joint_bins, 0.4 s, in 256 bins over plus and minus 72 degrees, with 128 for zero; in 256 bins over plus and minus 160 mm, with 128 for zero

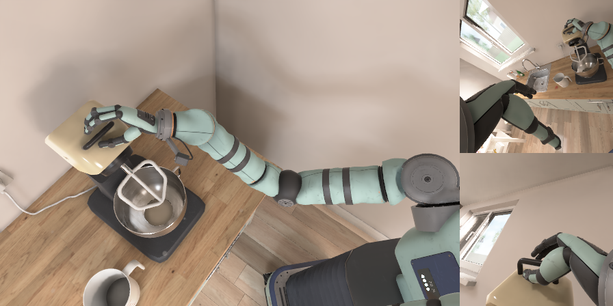R joints 53 19 34 77 -145 39 152, 686 -398 497, 93 25 -26, 34 -33 88, 27, tips 13 20 104, 18 59 105, 4 59 105. L joints 151 42 -78 87 -107 123 -142, 279 -34 649, 0 0 -100, -100 0 0, 81, tips 13 10 103, 18 -89 104, 3 -89 105. Torso joints 419. Camera 494 -74 1007, -10 -44 -89, -99 15 3

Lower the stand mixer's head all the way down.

128 128 128 128 128 128 128 56 128 131 128 128 125 128 128 124 128 128 128 128 128 128 128 128 255 128 128 128 128 128 128 128 128 128 128
